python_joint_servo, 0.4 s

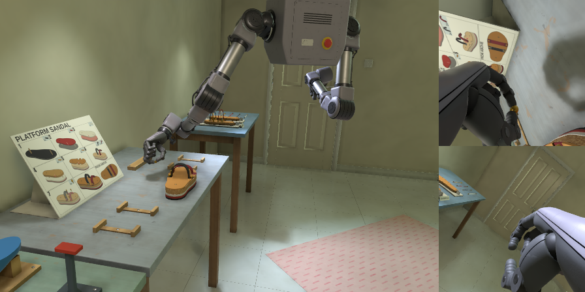R joints -22 -8 139 -26 -58 18, 379 -319 314, 38 -16 -91, 83 -37 41, 5, tips 16 32 108, 22 61 109, 5 44 74, -11 40 66, -27 38 59. L joints -21 33 79 -5 -100 63, 91 603 84, -81 -1 -58, -10 -98 16, 0, tips 15 -35 108, 22 -55 110, 5 -43 67, -12 -41 59, -27 -39 54. Torso joints 626. Base. Camera -1275 765 526, 92 -30 -26, -30 -95 3
right.servo_j([-0.387, -0.139, 2.428, -0.446, -1.009, 0.321])
right.gripper.move(0.005)
right.move_thumb(0.016, 0.032, 0.108)
right.move_index(0.022, 0.061, 0.109)
right.move_middle(0.005, 0.044, 0.074)
right.move_ring(-0.011, 0.040, 0.066)
right.move_little(-0.027, 0.038, 0.059)
left.servo_j([-0.367, 0.572, 1.380, -0.091, -1.739, 1.092])
left.gripper.move(0.000)
left.move_thumb(0.015, -0.035, 0.108)
left.move_index(0.022, -0.055, 0.110)
left.move_middle(0.005, -0.043, 0.067)
left.move_ring(-0.012, -0.041, 0.059)
left.move_little(-0.027, -0.039, 0.054)
torso.move(0.626)
base.move(0.000, 0.000, 0.000)

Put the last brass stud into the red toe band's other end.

right.gripper.move(0.006)
right.move_index(0.022, 0.060, 0.109)
right.move_ring(-0.011, 0.040, 0.065)
right.move_little(-0.027, 0.038, 0.058)
left.servo_j([-0.424, 0.576, 1.478, -0.103, -1.770, 0.803])
left.move_thumb(0.015, -0.037, 0.107)
left.move_index(0.022, -0.053, 0.109)
